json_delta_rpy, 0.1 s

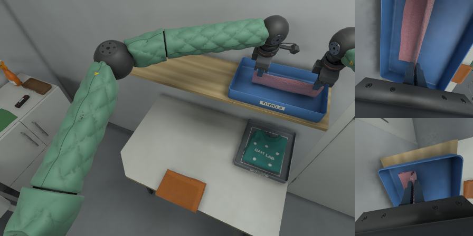R 933 -280 481, 21 0 -98, -98 0 -21, 4. L 932 -75 483, 21 0 -98, -98 1 -21, 4. Base. Camera 210 -90 1072, 53 31 -79, 42 -90 -7

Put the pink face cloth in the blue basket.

{"right": {"position": {"x": -6.9, "y": 0.1, "z": -8.2}, "rotation": {"roll": 0.1, "pitch": -0.7, "yaw": 0.0}, "grip": 0.00}, "left": {"position": {"x": -6.7, "y": -0.1, "z": -7.8}, "rotation": {"roll": -0.2, "pitch": -0.8, "yaw": 0.0}, "grip": 0.00}}
